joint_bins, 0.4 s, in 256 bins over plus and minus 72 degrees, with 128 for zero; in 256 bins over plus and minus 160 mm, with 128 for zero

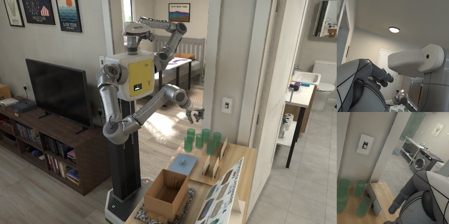R joints 45 38 -30 121 70 -78 13, 579 -58 321, -8 19 -98, 52 84 12, 6, tips 16 34 134, 17 67 136, 7 47 81, -11 43 71. L joints 54 120 74 139 -43 71 -53, 52 93 679, 36 -80 -48, -88 -11 -47, 104, tips 9 10 133, 25 -112 135, 6 -113 135, -11 -113 131. Torso joints 922. Camera 1196 -1059 904, -57 71 -41, 78 63 0

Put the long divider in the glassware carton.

130 127 127 127 131 125 130 16 128 128 128 128 128 128 128 128 128 128 128 128 128 128 128 128 128 128 128 255 128 128 128 128 128 128 128 128 128 128 128 128 128
